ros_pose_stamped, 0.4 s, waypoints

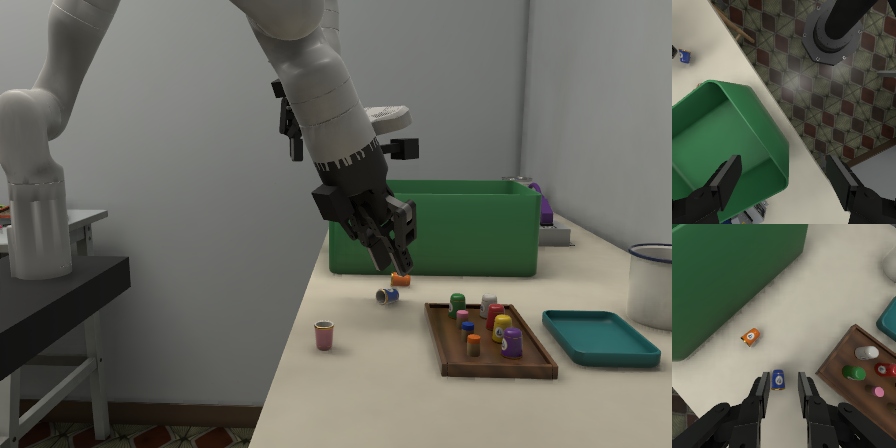R 677 8 65, 36 29 -89, 66 -75 3, 31. L 572 264 167, 2 -8 -100, -83 55 -6, 85. Camera 654 -689 232, -6 98 -19, 100 6 0
right_pose: {position: {x: 0.6774, y: 0.0081, z: 0.0651}, orientation: {x: -0.907, y: -0.347, z: -0.226, w: 0.071}}
right_gripper: {position: 0.0311}
left_pose: {position: {x: 0.5716, y: 0.2639, z: 0.1668}, orientation: {x: 0.473, y: -0.880, z: 0.038, w: 0.011}}
left_gripper: {position: 0.0854}

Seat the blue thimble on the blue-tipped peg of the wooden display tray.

right_pose: {position: {x: 0.6739, y: 0.0148, z: 0.0619}, orientation: {x: -0.903, y: -0.365, z: -0.210, w: 0.085}}
left_pose: {position: {x: 0.5717, y: 0.2639, z: 0.1667}, orientation: {x: 0.473, y: -0.880, z: 0.038, w: 0.011}}
